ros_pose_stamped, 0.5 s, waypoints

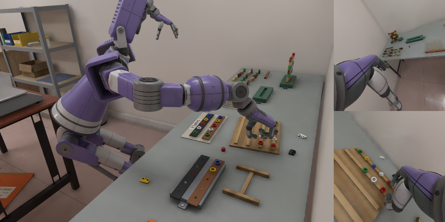R 612 -465 42, -1 0 -100, 97 -25 -1, 12, tips 17 28 107, 17 66 107, 6 43 74, -10 40 66. L 391 349 309, 0 0 -100, -100 0 0, 96, tips 15 12 123, 21 -106 124, 4 -106 125, -13 -107 122. Camera 202 -1178 541, 9 90 -43, 99 -13 -6
right_pose: {position: {x: 0.6118, y: -0.4651, z: 0.0415}, orientation: {x: -0.790, y: -0.613, z: 0.001, w: 0.003}}
right_gripper: {position: 0.0120}
right_thumb: {thumb_x: 0.0171, thumb_y: 0.0278, thumb_z: 0.1066}
right_index: {index_x: 0.0173, index_y: 0.0665, index_z: 0.1075}
right_middle: {middle_x: 0.0065, middle_y: 0.0433, middle_z: 0.0739}
right_ring: {ring_x: -0.0099, ring_y: 0.0404, ring_z: 0.0659}
left_pose: {position: {x: 0.3910, y: 0.3492, z: 0.3090}, orientation: {x: -0.707, y: 0.707, z: 0.000, w: 0.000}}
left_gripper: {position: 0.0960}
left_thumb: {thumb_x: 0.0150, thumb_y: 0.0120, thumb_z: 0.1231}
left_index: {index_x: 0.0211, index_y: -0.1057, index_z: 0.1242}
left_middle: {middle_x: 0.0040, middle_y: -0.1062, middle_z: 0.1253}
left_ring: {ring_x: -0.0125, ring_y: -0.1069, ring_z: 0.1215}

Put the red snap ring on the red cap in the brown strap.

right_pose: {position: {x: 0.6210, y: -0.4607, z: 0.0382}, orientation: {x: -0.793, y: -0.609, z: -0.002, w: 0.002}}
right_gripper: {position: 0.0115}
right_thumb: {thumb_x: 0.0170, thumb_y: 0.0278, thumb_z: 0.1066}
right_index: {index_x: 0.0170, index_y: 0.0656, index_z: 0.1084}
right_middle: {middle_x: 0.0065, middle_y: 0.0433, middle_z: 0.0740}
right_ring: {ring_x: -0.0099, ring_y: 0.0404, ring_z: 0.0655}
left_pose: {position: {x: 0.3908, y: 0.3490, z: 0.3091}, orientation: {x: -0.707, y: 0.707, z: 0.000, w: 0.000}}
